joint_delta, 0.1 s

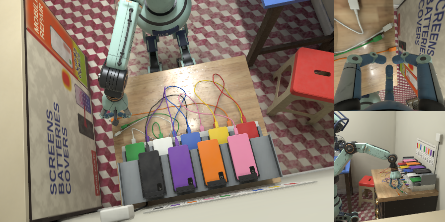R joints 24 19 76 -5 61 104, 540 -263 53, 13 -24 -96, -58 -81 13, 16, tips 0 -16 132, 14 8 133, -14 8 132. Torso joints 60. Base. Camera 867 -41 1054, -28 -2 -96, 17 98 -7

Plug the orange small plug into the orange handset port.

R500506505498497522500t500500501i500500500m500501500 B500500500
